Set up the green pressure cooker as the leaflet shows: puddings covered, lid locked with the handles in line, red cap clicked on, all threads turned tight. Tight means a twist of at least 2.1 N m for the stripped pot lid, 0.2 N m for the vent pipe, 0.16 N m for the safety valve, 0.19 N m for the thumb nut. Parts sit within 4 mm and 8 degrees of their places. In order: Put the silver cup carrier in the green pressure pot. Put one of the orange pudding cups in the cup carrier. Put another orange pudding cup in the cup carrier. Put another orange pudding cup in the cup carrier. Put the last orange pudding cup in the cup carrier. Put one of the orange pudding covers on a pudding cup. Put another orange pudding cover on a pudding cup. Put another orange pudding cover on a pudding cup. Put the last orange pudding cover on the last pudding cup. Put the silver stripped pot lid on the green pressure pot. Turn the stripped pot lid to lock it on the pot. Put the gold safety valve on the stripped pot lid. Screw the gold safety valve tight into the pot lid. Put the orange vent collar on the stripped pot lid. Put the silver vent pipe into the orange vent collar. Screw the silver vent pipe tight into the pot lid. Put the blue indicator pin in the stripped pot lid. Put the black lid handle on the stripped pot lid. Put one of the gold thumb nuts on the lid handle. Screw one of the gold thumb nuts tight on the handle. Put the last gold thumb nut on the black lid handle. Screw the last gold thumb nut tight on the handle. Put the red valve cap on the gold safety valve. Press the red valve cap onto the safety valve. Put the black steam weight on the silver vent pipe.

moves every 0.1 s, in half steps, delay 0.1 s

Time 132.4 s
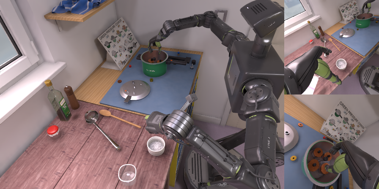C542 R510673549503600504416500555047t515515625i524577626m506578626r490540566l479539560e601628562 L510650361522594526577500436096t515512623i523394624m506394625r490460566l479461560e573647306

R497504514498564504500t500502500i500499500m500499500r500499500l501500500
R497502514498558504500i500501500m501501500r500500501
R496504512498550504500r500500501l500500501
R498512508499542502500
R501522507499532502500
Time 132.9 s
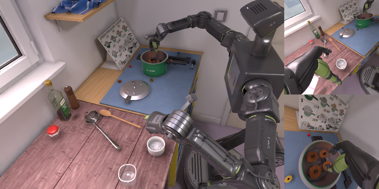C542 R508675553501600501464500593044t515517625i524576625m507577625r490540566l479539560e590626557 L510650361522594526577500436096t515512623i523394624m506394625r490460566l479461560e573647306

R502528505499524502500
R503520504
R502506501
R502500501500500500500
hold
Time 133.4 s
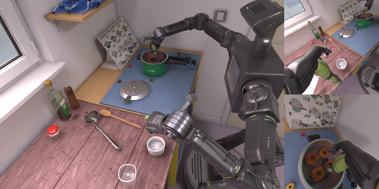C542 R508680553500600500478500597045t515517625i524577625m507577625r490540566l478539560e587628556 L510650361522594526577500436096t515512623i523394624m506394625r490460566l479461560e573647306

R502500501
R502514501
R502528501
R504532502
R504532502
R502526501
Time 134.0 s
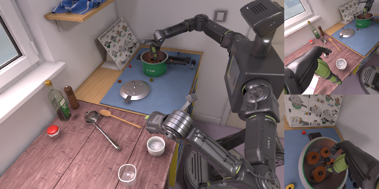C542 R508685553500600500478500597045t515517625i524577625m507577625r490540566l478539560e586630556 L510650361522594526577500436096t515512623i523394624m506394625r490460566l479461560e573647306

R503520499
R503510499
Re498496499
hold
hold
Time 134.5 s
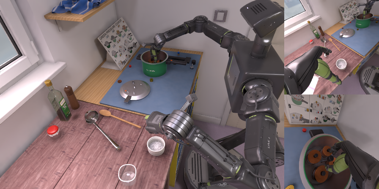C542 R508690553500600500478500597045t515517625i524577625m507577625r490540566l478539560e586632556 L510650361522594526577500436096t515512623i523394624m506394625r490460566l479461560e573647306

Rt500506500i500495500m500495500
hold
Ri500495500m500495500
Rt500505500i500495500m500495500
R502498501t500504500i500495500m500495500
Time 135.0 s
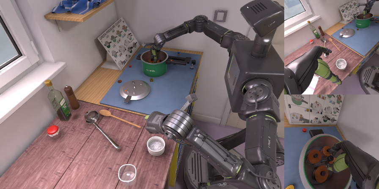C542 R508690553500600500478500597035t515522625i524572625m507572625r490540566l478539560e586632556 L510650361522594526577500436096t515512623i523394624m506394625r490460566l479461560e574646306

Rt500504500i500495500m500495500
Rt499505500i500495500m500495500
Rt499505500i500495500m500495500
Rt500505500i500495500m500495500
Rt500505500i500495500m500495500
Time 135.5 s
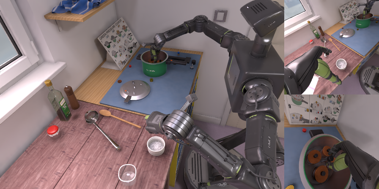C542 R508690553500600500478500597020t515529625i524564625m507565625r490540566l478539560e586632556 L510650361522594526577500436096t515512623i523394624m506394625r490460566l479461560e574646306

Rt500500499i500495500m500495500
Rt500505498i500498499m499498499
Rt501513496i499495498m499495497r500500498l501501498
Rt502521494i498492497m499492496r500500497
Rt502522493i498491497m500491496r500500497l501500497
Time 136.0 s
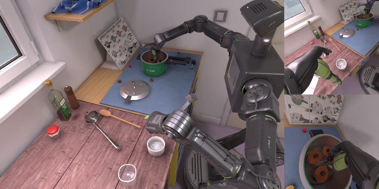C542 R508690554500600500478500597015t515530624i524560625m506561625r490540566l479539560e586632556 L510650361522594526577500436096t515512623i523394624m506394625r490460566l479461560e574646306

Rr500500497l501500497
R503496499499498502500r500500497
R504496497499496502500r500500497l500500498
R504496497500496500500r500500497l500500498
hold
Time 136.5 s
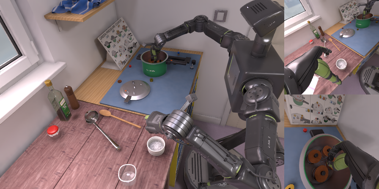C542 R508690553500600500476500597014t515532624i524561625m507561625r490540561l479540555e586632556 L510650361522594526577500436096t515512623i523394624m506394625r490460566l479461560e574646306

Ri498490497r500501497l500501498
hold
hold
Rt502519493i498490496r499501499l500501498
hold
hold
Rr500501499
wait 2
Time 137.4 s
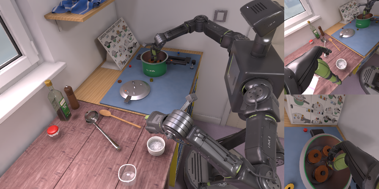C542 R508690553500600500475500597014t515532624i524561625m507561625r490542557l478541551e586632556 L510650361522594526577500436096t515512623i523394624m506394625r490460566l479461560e574646306

R502494496
R503494495500498500500
hold
R501494498499498502500
hold
R503494499
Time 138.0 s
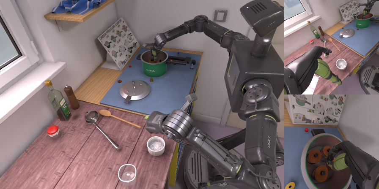C542 R508690552500600500474500596014t515532624i524561625m507561625r490542556l478541551e587632556 L510650361522594526577500436096t515512623i523394624m506394625r490460566l479461560e574646306

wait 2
Rt500514496i499492498m499493497r500501500
R503492499t500505499i500497499m500497499
Rt500499500i500501500m500501500r500499500
R503492499t500497500i500504500m500503500r500499500
R503492499t500496500i500506500m500505500
R503488499t500490500i500511500m500511500r500499504l500500503
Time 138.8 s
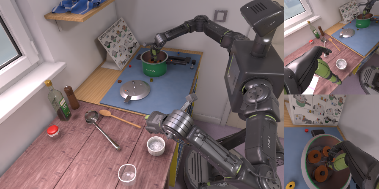C542 R508689552499600500474500596018t515530625i524562625m506563626r490542556l478541551e587631556 L510650361522594526577500436096t515512623i523394624m506394625r490460566l479461560e574646306

R502470501t500492500i500508500m500508500l500499503
R502450501r500499507l501498506
R504440502t500499500l500499503
R504444502r500500504l500500503e502474496
R502466501r500500502l500500502e496484496
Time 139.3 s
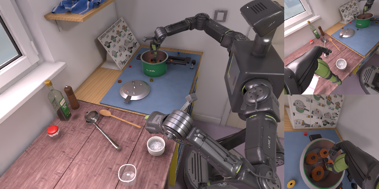C542 R508678552499600500474500596036t515521625i524572625m506572625r490540564l478540556e587628556 L510650361522594526577500436096t515512623i523394624m506394625r490460566l479461560e574646306

R503488499r500500502e495498497
Re496500498
Rl500500501
hold
hold
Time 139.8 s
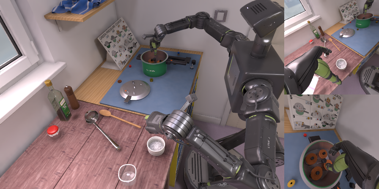C542 R508676552500600500474500597036t515521625i524572625m506572625r490540566l478540559e587626556 L510650361522594526577500436096t515512623i523394624m506394625r490460566l479461560e573647306

hold
R504500502
R503500504l501499501
hold
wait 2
R488486483t500489500i500511500m500511500
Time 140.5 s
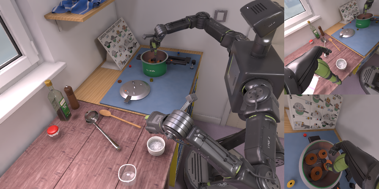C542 R508676552499600500474500596036t515521625i524572625m506572625r490540566l479539560e588626556 L510650361522594526577500436096t515512623i523394624m506394625r490460566l479461560e573647306

R474476463t500477500i500523500m500523500
R459486444502502501500t500478500
R450504431
R440516417500502500500e420496436
R434522412
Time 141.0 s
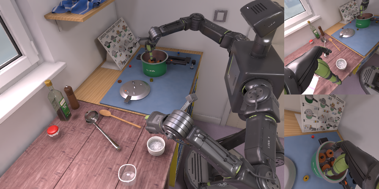C542 R497674539499600500475500597081t515498625i524595625m506595626r490540566l479539560e577625549 L510650361522594526577500436096t515512623i523394624m506394625r490460566l479461560e573647306

R431530410500502500500m500501500
R433538409
R439540416499502502500
R447540427499502502500
R454538439e457522416
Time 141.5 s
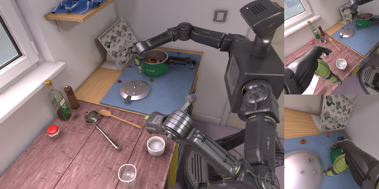C542 R480683516500600500477500597083t515498625i524595625m506596626r490540566l479539560e556629526 L510650361522594526577500436096t515512623i523394624m506394625r490460566l479461560e573647306

R462536450502502501500
R473538464
R486538478499500502500
R495522491
hold
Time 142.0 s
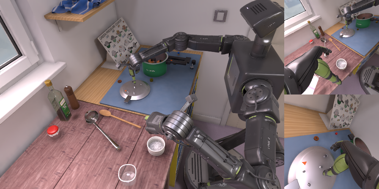C542 R470695503500600500478500598083t515498625i524595625m506596625r490540566l479539560e547636509 L510650361522594526577500436096t515512623i523394624m506394625r490460566l479461560e574647306

hold
hold
hold
hold
R502516501
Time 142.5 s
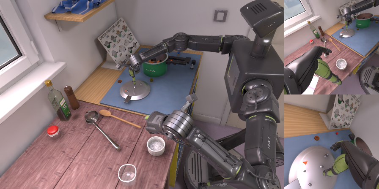C542 R470695503500600500478500598083t515498625i524595625m506596625r490540566l479539560e547637508 L510650361522594526577500436096t515512623i523394624m506394625r490460566l479461560e574647306

R502532501
R504538502
R504536502
R504530502
R504524502
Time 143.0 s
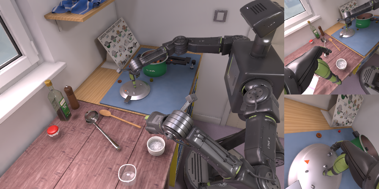C542 R470703503500600500478500598083t515498625i524595625m506596625r490540566l479539560e547642507 L510650361522594526577500436096t515512623i523394624m506394625r490460566l479461560e574647306

hold
R504502502
R504498502
hold
Rt500504500i500495500m500495500
hold
Ri500495500m500495500
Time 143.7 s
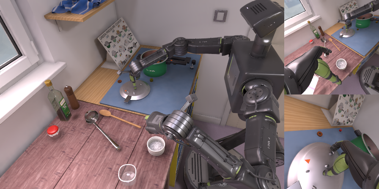C542 R470707503500600500478500598081t515498625i524594625m506595626r490540566l479539560e547644507 L510650361522594526577500436096t515512623i523394624m506394625r490460566l479461560e574647306

Rt500503500i500495500m500495500
Rt500503500i500495500m500495500
Rt500503500i500495500m500495500
Rt500503500i500495500m500495500
Rt500503500i500495500m500495500
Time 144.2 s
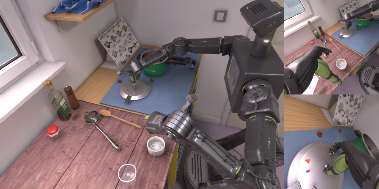C542 R470707503500600500478500598067t515504625i524585625m506587626r490540566l479539560e547644507 L510650361522594526577500436096t515512623i523394624m506394625r490460566l479461560e574647306

Rt500503500i500495500m500495500
Rt500503500i500499500m500498500
Rt500504500i499498500m500498499
Rt501516499i499493499m500493498r500500498l500501498
Rt501526497i499487498m500488497r500500497l501500497
Rt502529496i499485498m500486497l501500497
R504496502t502530495i498483498m500485497r500500497l501500497
R504486502t502530495m500485497r500500497
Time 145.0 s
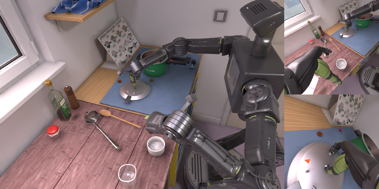C542 R470707503500600500478500598057t515509624i525581625m506580625r490540563l479539557e547644507 L510650361522594526577500436096t515512623i523394624m506394625r490460566l479461560e574647306

R504472502i497482497m500486497l500500498
R504450504500494500500r500500497l500500498
R509430509500488500500e507458530
R515418519500478500500m501488497r500501497l500501498e519446552
R521412526498466499500e527446567
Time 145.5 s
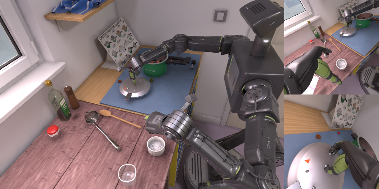C542 R470698504500600501474499596055t515509625i525580625m505578625r490540559l479539554e548638511 L510650361522594526577500436096t515512623i523394624m506394625r490460566l479461560e574646306

R527410531498456499500e542448581
R528408534497450501500r499501498l500501499e551450583
R530422535498448499500e552462575
R530442535498448499500e553478569
R528464534500448500500r500502499l500501499e557494566
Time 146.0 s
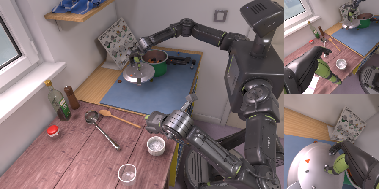C542 R477675512500600501437499577055t515509625i525580625m505578625r490542557l478541552e560624532 L510650361522594526577500436096t515512623i523394624m506394625r490460566l479461560e574647306

R527476536500448500500e554498558
R529486537498448499500
R530488535498448499500
R530490535498448499500
R530490535498448499500
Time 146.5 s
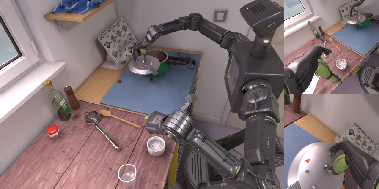C542 R484670521499600501407499538055t515509625i525580625m505578625r490543556l478542551e576625548 L510650361522594526577500436096t515512623i523394624m506394625r490460566l479461560e573647306

R529490537500448500500
R528490534500448500500
R528490534498448499500
R528490534500446500500
R530490535500446500500e520504510
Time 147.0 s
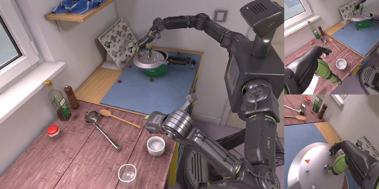C542 R491668531499600499401499489055t515509625i525580625m505578625r490543556l478542551e588629557 L510650361522594526577500436096t515512623i523394624m506394625r490460566l479461560e573647306

R530488535501446498500
R528488534501448498500
R527490531500448500500
R528492529500450500500
R524492528501454498500
